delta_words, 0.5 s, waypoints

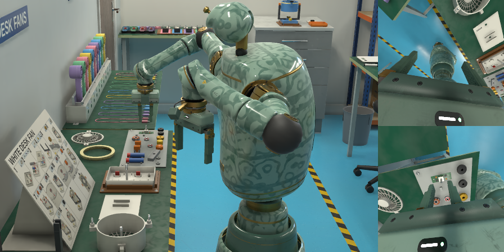R -173 744 2181, 0 100 0, 100 0 4, 32. L 18 565 1383, 0 100 1, -64 -1 77, 110. Base. Camera 807, 0 33 94, 100 -1 0

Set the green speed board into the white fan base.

R down 47 tipaway 0 L right 0 B500500500
